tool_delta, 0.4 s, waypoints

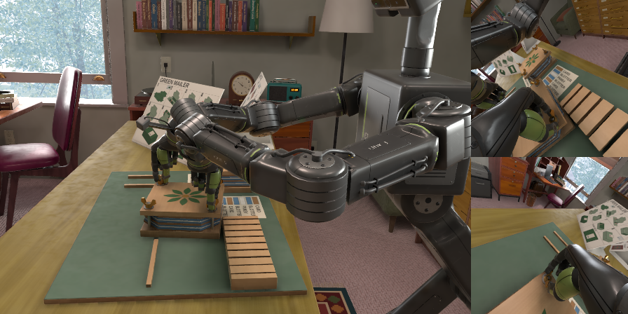R -195 412 1076, -11 99 -6, -48 0 87, 3, tips 3 34 123, 17 60 125, 6 44 73, -10 40 64, -21 39 58. L -44 412 924, 0 100 0, -13 0 -99, 4, tips 16 -33 125, 15 -61 126, 6 -43 72, -10 -41 64, -21 -40 58. Base. Camera 508, 1 31 95, 100 -2 0

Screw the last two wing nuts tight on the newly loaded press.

R495500500505489435497t513507500i500494498m500500495r499501496l501500497 L496497499500500565503t500502500i500499499m500500500l500500500 B500500500
